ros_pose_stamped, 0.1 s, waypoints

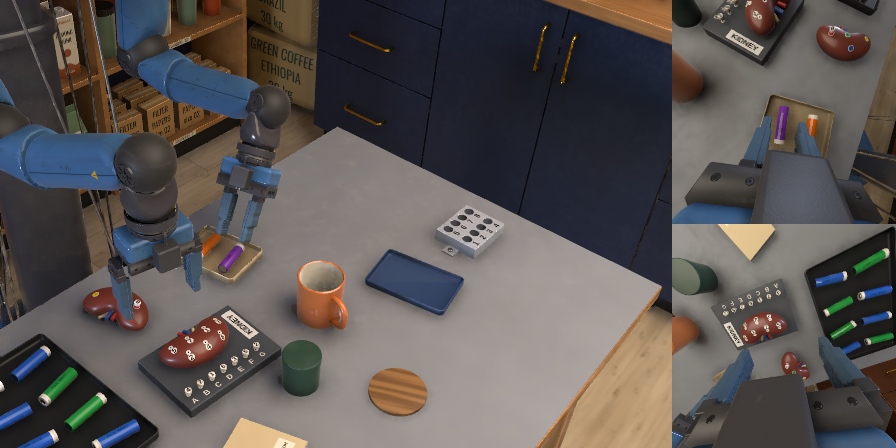R 576 -47 168, 0 0 -100, 0 -100 0, 94. L 406 175 64, 29 -50 -82, -87 -49 0, 35. Base. Camera 1377 -391 988, -60 49 -63, 59 80 6
right_pose: {position: {x: 0.5763, y: -0.0470, z: 0.1676}, orientation: {x: 1.000, y: 0.000, z: 0.000, w: 0.000}}
right_gripper: {position: 0.0940}
left_pose: {position: {x: 0.4058, y: 0.1751, z: 0.0641}, orientation: {x: 0.824, y: -0.480, z: 0.261, w: 0.150}}
left_gripper: {position: 0.0354}
base: {forward: 0.0000, left: 0.0000, turn_left: 0.000}

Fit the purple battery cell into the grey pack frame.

right_pose: {position: {x: 0.5764, y: -0.0468, z: 0.1674}, orientation: {x: 1.000, y: 0.000, z: 0.000, w: 0.000}}
left_pose: {position: {x: 0.4054, y: 0.1760, z: 0.0335}, orientation: {x: 0.824, y: -0.481, z: 0.259, w: 0.149}}
base: {forward: 0.0007, left: -0.0001, turn_left: -0.001}
